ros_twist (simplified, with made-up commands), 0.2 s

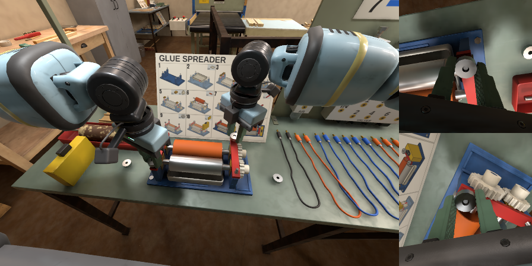R 514 -69 110, 1 -1 -100, -77 -64 0, 27. L 404 151 110, 0 0 -100, 40 92 0, 26. Base. Head 6 46. Camera 206 8 428, 69 7 -72, 10 -100 0

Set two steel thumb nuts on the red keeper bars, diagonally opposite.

right_twist: {linear: {x: -0.002, y: -0.001, z: 0.000}, angular: {x: 0.03, y: 0.00, z: -2.01}}
right_gripper: {position: 0.000}
left_twist: {linear: {x: 0.000, y: -0.002, z: -0.001}, angular: {x: 0.00, y: -0.01, z: -2.01}}
left_gripper: {position: 0.000}
cmd_vel: {linear: {x: 0.000, y: 0.000}, angular: {z: 0.00}}
head: {pan: 0.00, tilt: 0.00}
